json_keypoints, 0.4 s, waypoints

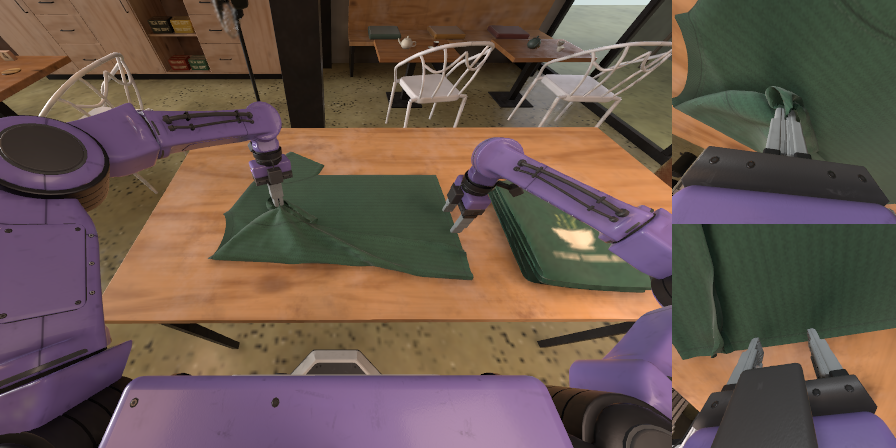R 506 -332 35, 0 0 -100, 100 0 0, 65. L 552 166 60, -23 0 -97, 46 -88 -10, 3. Base. Head 0 54. Camera 123 -1 542, 58 0 -81, 0 -100 0
{"right": {"points": [506.5, -332.6, 155.2, 464.1, -332.5, 35.2, 548.7, -332.2, 35.1]}, "left": {"points": [579.5, 166.4, 176.8, 557.6, 156.0, 58.7, 547.1, 176.1, 61.1]}, "base": [0.0, 0.0, 0.000], "head": [-0.001, 0.949]}

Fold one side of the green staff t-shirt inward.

{"right": {"points": [506.6, -332.3, 155.3, 464.2, -332.2, 35.3, 548.8, -332.0, 35.2]}, "left": {"points": [553.9, 166.7, 214.8, 538.0, 157.8, 95.7, 528.7, 175.4, 97.3]}, "base": [0.1, 0.0, 0.000]}
